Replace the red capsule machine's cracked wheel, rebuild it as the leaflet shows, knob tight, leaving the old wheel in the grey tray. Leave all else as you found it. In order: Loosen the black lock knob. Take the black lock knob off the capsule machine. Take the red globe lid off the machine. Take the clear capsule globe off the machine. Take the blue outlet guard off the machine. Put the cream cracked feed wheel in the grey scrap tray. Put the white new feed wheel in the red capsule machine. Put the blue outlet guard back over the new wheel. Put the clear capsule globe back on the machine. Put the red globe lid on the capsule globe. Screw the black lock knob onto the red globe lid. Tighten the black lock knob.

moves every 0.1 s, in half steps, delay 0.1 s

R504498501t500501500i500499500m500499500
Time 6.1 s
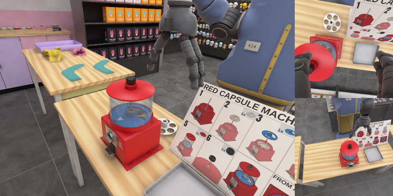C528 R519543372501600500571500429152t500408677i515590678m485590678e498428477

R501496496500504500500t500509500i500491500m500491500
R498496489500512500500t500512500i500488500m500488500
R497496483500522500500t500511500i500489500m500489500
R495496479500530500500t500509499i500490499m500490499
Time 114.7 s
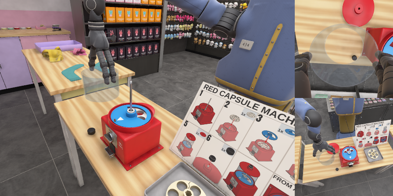C528 R450563424500600499565500424152t500408677i515588678m485588679e487453525

R549410449e536430453
R549414447e540430452
R551416446e534444453
R554420444e532450453
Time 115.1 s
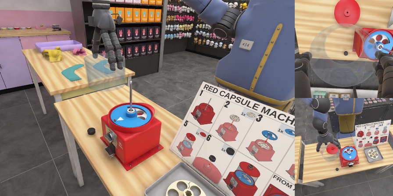C528 R459545413500600500565500424152t500408677i515588678m485588679e495437516

R554424440e543438446
R557426438e544444444
R559430435e537460445
R562438433e529472444
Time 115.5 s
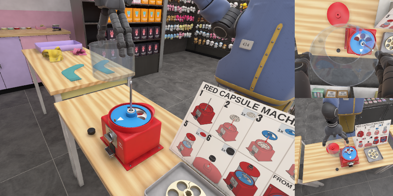C528 R470529400500600500565500424152t500408677i515588678m485588679e504425506

R564446429e534468439
R561468435e538466441
R554492444e529480448
R537514461e503502466
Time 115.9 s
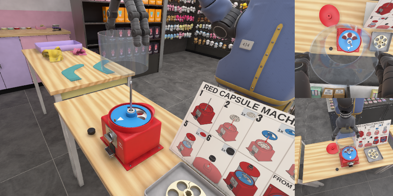C528 R482519386500600500565500424152t500408677i515588678m485588679e512417494

R520530479
R507526493
hold
hold
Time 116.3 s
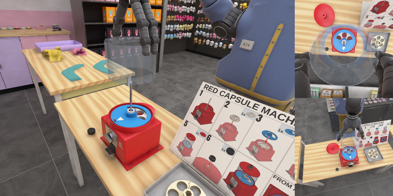C528 R487524381500600500565500424152t500408677i515588678m485588679e512418489

hold
R504516499500500502500
R502540498502500502500
R502566498504500503500
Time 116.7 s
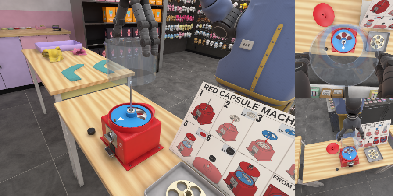C528 R487525381500600499565500424152t500408677i515588678m485588679e511419489

R505582497503500505500e475536478
R507592497e471540477
R507590497501500504500e472542475
R507586497501500504500e472544473
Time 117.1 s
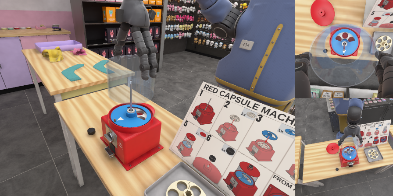C528 R487542380497600502565503424152t500408677i515588678m485588679e507425485

R505578497501500504500
R505556497502500502500
R505536497502500502500
R507516495
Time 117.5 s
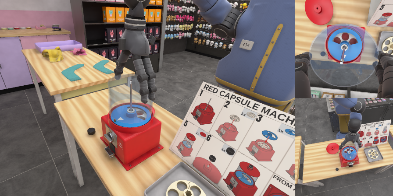C528 R488559380495600504565506424152t500408677i515588678m485588679e502433480

R507506497
R502502502494500497500
R497504508491500492500i500491503
R497506508
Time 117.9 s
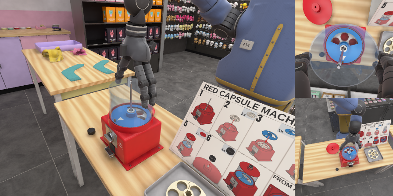C528 R488562380495600503565505424152t500408676i515588678m485588679e501435481

R497508506496500497500
hold
R504498501498500500500
hold
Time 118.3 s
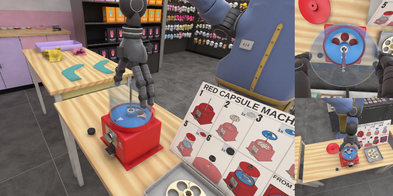C528 R487564381498600499565501424152t500408677i515588678m485588679e498438485

hold
R502498498t500510504i500493502m500494502
Rt500503502i500498501m500498501
Rt500499500i500501500m500501500
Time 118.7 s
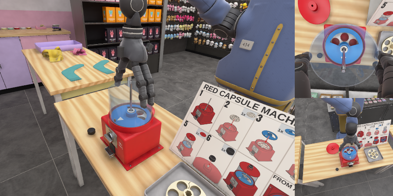C528 R487564381498600499565500424152t500408676i515588678m485588679e498438485

Rt500498499i500502500m500502500
Rt500498498i500502499m500502499
Rt500499499i500501500
Ri500501500
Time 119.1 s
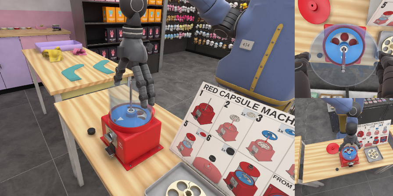C528 R487564381498600499565500424152t500405675i515591678m485591678e498438485

Rt500501500
Ri500502499m500502499
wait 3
R502494500t500497499i500503499m500503499
R502480500t500493496i500506496m500507496e507490497
R504464499t500504501i500496502m500497502
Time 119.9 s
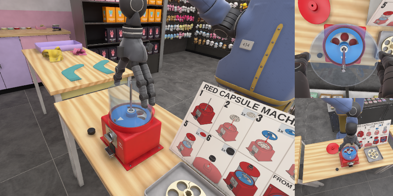C528 R487564381498600499565500424152t500404674i515594676m485594676e498438485

R504454499t500518503i500487503m500488503
R504452501t500520504i500489503m500488503
R502452500t500514502i500490501m500489501
R502452498t500507500i500488500m500489500
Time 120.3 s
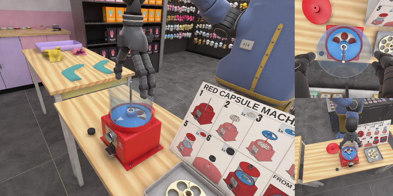C528 R487555381498600499565500424143t500419677i515584678m485584678e500433487

R504452499t500504500i500488500m500488500e516478499
R504454503502498500500t500504500i500489500m500489500
R504458513502494500500t500504500i500489500m500489500
R506470525500492500500t500505500i500489500m500488500
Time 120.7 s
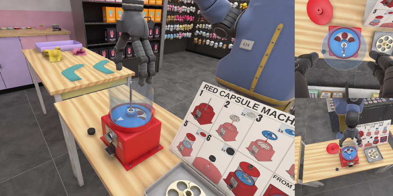C528 R487546381498600499566501424124t500425677i515571678m485571678e504428488

R506486537500490500500t500506500i500489500m500488500
R505498541500490500500t500508500i500489500m500488500
R507508542502488498500t500508500i500488500m500488500
R507512542502488498500t500509500i500488500m500488500
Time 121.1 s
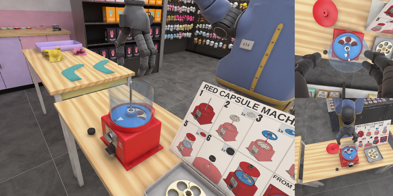C528 R488544389498600499571500429102t500433677i515558678m485557678e504426495

R508516540500488500500t500509500i500488500m500488500e495504534
R506516539500488500500t500509500i500489500m500489500
R508518540500488500500t500509500i500495500m500495500
R508520538500488500500t500509500i500495500m500496500e478526535
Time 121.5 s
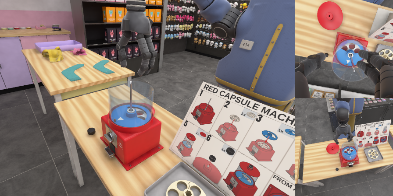C528 R489547398499600499577500436078t500443677i515544678m485544678e503426503

R506522537500488500500t500511500e468542537
R504522537502486500500t500500499i500499500e472538534
R504524537502486500500t500503499i500496499m500496499e483524530
R507524534500486500500t500504500i500499500m500499500e489516529
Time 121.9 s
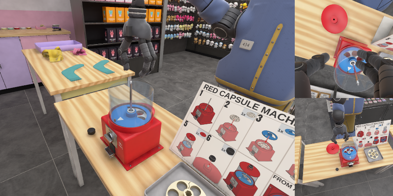C528 R489553406499600499583500444068t500451677i515542678m485542678e498432511

R509524534500486500500t500505500
R506524535500486500500t500505500
R507526534502486500500i500498500m500498500
R505528533502486500500i500501500m500501500
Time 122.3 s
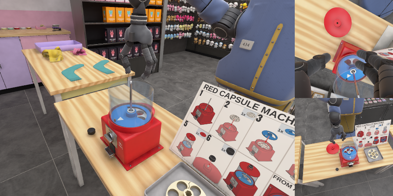C528 R490558413499600499588500453062t500456676i515541678m485541678e497435518

R505528531500486500500i500501500m500501500e481534529
R507528532500486500500i500501500m500501500e474550536
R505530531500486500500e476544533
R505532531500486500500
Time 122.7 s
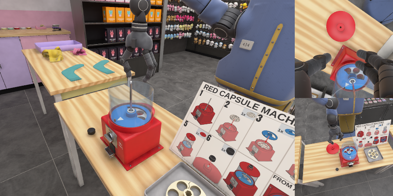C528 R491565420499600499593500462061t500457676i515541678m485541678e493441524

R505530529500486500500
R508532528502486500500
R506532527502486500500
R504532527500486500500
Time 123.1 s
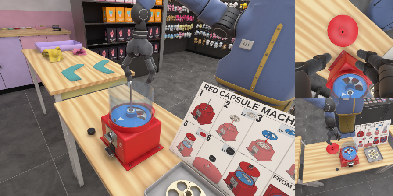C528 R491572427499600499596500472061t500457676i515541678m485541678e491446529

R504532525500486500500
R506534525500488500500e486538522
R506536523500488500500e480554525
R504536523500486500500e482550523
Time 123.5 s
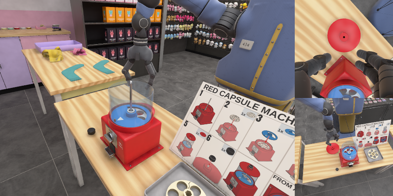C528 R492580432500600499598500482061t500457676i515541678m485541678e489451533

R503536521500486500500
R505538521502488500500
R505538519502488500500
R504538515500488500500
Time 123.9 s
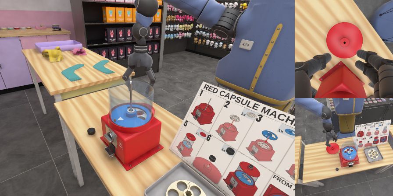C528 R492589437500600500600500491061t500457676i515541678m485541678e486459536

R504538513500488500500
R504542513500488500500e486542512
R502542511500490502500e483554516
R503542509500490502500e484552512
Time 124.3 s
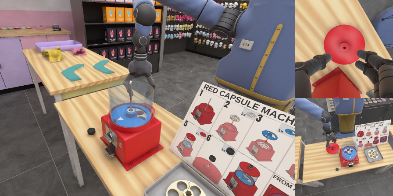C528 R492598440500600500600500500061t500457676i515541678m485541678e484465538

R503538505500490500500
R504532501500492500500
R502520500
hold
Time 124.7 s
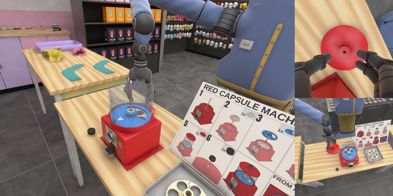C528 R493606441500600500600500506061t500457676i515541678m485541678e481473538

hold
hold
R502514498t500505500i500495500m500495500
R502530498
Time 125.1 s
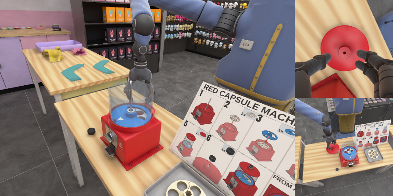C528 R492606441500600500600500506061t500457676i515541678m485541678e481473538

R502540498t500505500i500495500m500495500
R502540498t500505500i500495500m500495500e488542498
R504532501t500505500i500495500m500495500
R504522501t500505500i500495500m500495500
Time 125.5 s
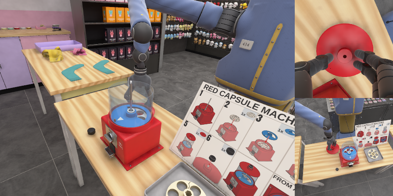C528 R492615441500600500600500506049t500463676i515535678m485535678e479479536

Rt500501500i500499500m500499500
R502500498t500504499i500496499m500496499
Rt500509498i500492498m500493498
Rt500510497m500492498
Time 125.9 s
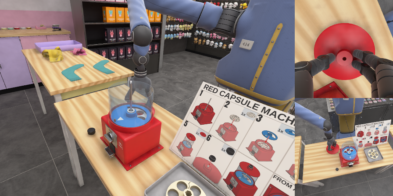C528 R493617441500600500600500506041t500468676i515531678m485531678e478482536

Rt500512497i500491498m500491498
Rt500511497i500491498m500492498
Rt500511497i500490498m500491498
Rt500511497m500491498
Rt500512497i500490498
Rm500491498
R502494500
R502480500
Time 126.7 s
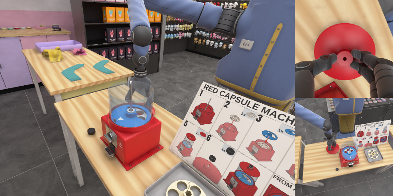C528 R492617441500600500600500506031t500473676i515527677m485526677e478482536

R504458499500498500500
R504430499500492500500
R505408497500486500500e517454517
R501396494500480500500e522442514
